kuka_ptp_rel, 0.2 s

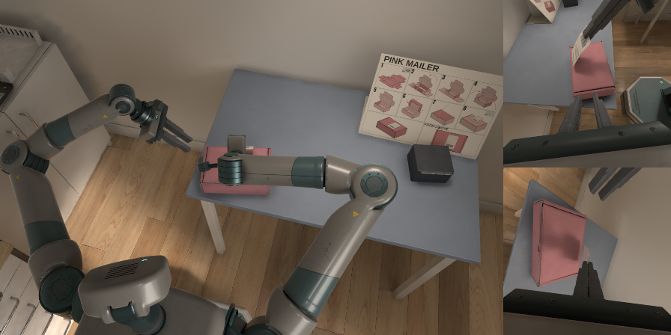R joints 112 28 -96 126 -117 81 2, 615 -37 187, 69 14 -71, 69 14 71, 0. L joints 90 49 -73 104 -72 75 -24, 612 146 159, 10 -56 -82, -98 -17 0, 27. Torso joints 507. Base. Camera -22 -260 1207, 49 15 -86, 24 -97 -3

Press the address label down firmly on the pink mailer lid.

R: PTP_REL {A1 -1.71, A2 -0.41, A3 -1.10, A4 0.96, A5 -2.45, A6 0.52, A7 1.98}
L: PTP_REL {A1 -0.03, A2 -0.23, A3 -0.06, A4 -0.11, A5 -0.12, A6 -0.08, A7 0.10}
